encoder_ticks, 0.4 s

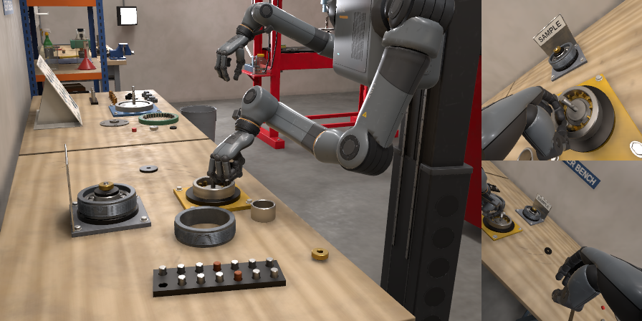R joints -35 48 45 134 79 -79 -15, 357 -467 267, 0 -1 -100, 95 33 0, 17, tips 17 30 124, 25 63 125, 6 63 125, -13 40 67. L joints 17 8 -65 98 -16 -105 95, 426 -26 55, -5 2 -100, -85 -52 3, 1, tips 18 -32 108, 25 -56 109, 6 -44 68, -13 -41 61. Torso joints 785. Camera 574 1158 492, -15 -94 -30, -99 15 0
1655,2598,2566,3571,2949,1144,1878,17,17,30,124,25,63,125,6,63,125,-13,40,67,2244,2138,1312,3162,1863,858,3128,1,18,-32,108,25,-56,109,6,-44,68,-13,-41,61,785

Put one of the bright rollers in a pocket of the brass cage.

1655,2598,2566,3571,2949,1144,1878,17,18,30,124,25,63,125,6,63,125,-13,40,67,2234,2152,1299,3168,1840,884,3151,1,18,-36,106,25,-54,108,6,-44,68,-13,-41,60,785
